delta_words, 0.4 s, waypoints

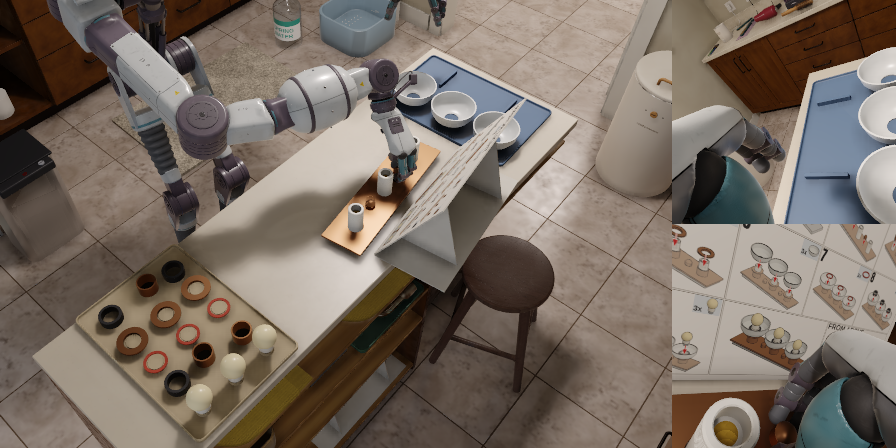R 162 1224 1183, 1 100 2, 35 2 -94, 17, tips 20 39 153, 33 77 154, 9 78 154. L 223 1072 1639, 0 100 0, -99 0 13, 119, tips 22 14 152, 34 -130 153, 9 -130 155. Camera 1267, 0 78 63, 100 0 0

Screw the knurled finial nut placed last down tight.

R right 1 up 1 tipnear 1 cw 7 open 3t501498499i500502500m500501499 L right 0 tipaway 0t500500500i499501500m500500500
